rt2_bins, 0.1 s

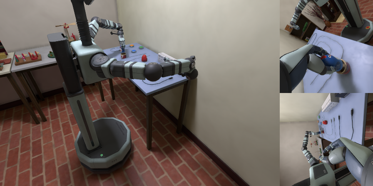R 458 -280 1011, -42 76 50, 32 64 -70, 6, tips 13 26 104, 13 52 106, 6 37 62, -8 34 55. L 473 446 880, 0 0 -100, 20 98 0, 39, tips 13 -12 105, 18 -63 105, 3 -64 105, -11 -57 102. Base. Camera -139 -994 1416, 39 71 -59, 86 -51 -3

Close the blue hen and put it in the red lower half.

0 128 128 128 128 128 128 236 128 128 128 128 128 128 128 128 128 128 128 128 131 126 124 131 130 128 182 128 128 128 128 128 128 128 128 128 128 128 128 128 128 128
